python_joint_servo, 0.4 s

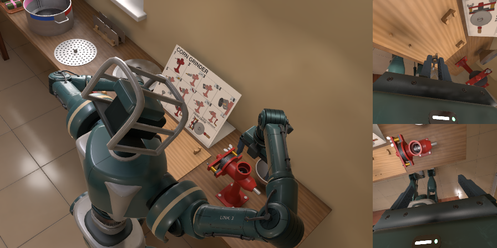R joints -15 133 42 115 136 -89 46, 340 -241 1208, 0 0 -100, 0 -100 0, 110. L joints 9 72 -25 119 91 -62 64, 364 252 892, 12 -53 -84, 55 -66 50, 16. Torso joints 424. Base. Camera -320 -521 2154, 48 43 -76, 74 -66 10
right.servo_j([-0.259, 2.322, 0.728, 2.001, 2.368, -1.549, 0.802])
right.gripper.move(0.110)
left.servo_j([0.158, 1.251, -0.442, 2.076, 1.586, -1.079, 1.119])
left.gripper.move(0.016)
torso.move(0.424)
base.move(0.000, 0.000, 0.000)

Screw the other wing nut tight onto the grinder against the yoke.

left.servo_j([0.133, 1.084, -0.432, 2.087, 1.696, -0.970, 0.970])
left.gripper.move(0.000)
